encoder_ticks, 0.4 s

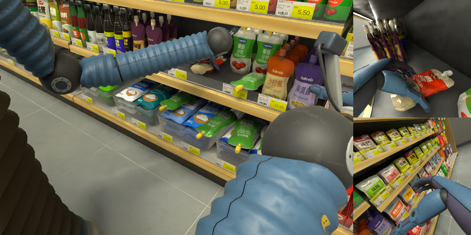R joints 30 25 -35 106 3 -32 110, 797 -18 657, 45 86 -26, 89 -46 0, 116, tips 15 -27 139, 23 111 142, 6 111 142, -11 111 137. L joints 27 13 8 80 136 95 -52, 713 632 436, 33 46 -82, 70 -71 -11, 76, tips 15 10 141, 23 -80 142, 6 -81 143, -10 -82 138. Torso joints 209. Camera 468 -317 866, 10 81 -58, 99 -13 -2
2392,2327,1646,3251,2077,1684,3303,116,15,-27,139,23,111,142,6,111,142,-11,111,137,2355,2194,2136,2953,3593,3134,1457,76,15,10,141,23,-80,142,6,-81,143,-10,-82,138,209

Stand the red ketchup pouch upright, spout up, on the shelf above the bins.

2392,2327,1646,3251,2077,1684,3303,116,15,-27,139,23,111,142,6,111,142,-11,111,137,2355,2194,2136,2953,3593,3134,1457,57,15,8,142,23,-72,143,6,-73,143,-10,-74,137,209
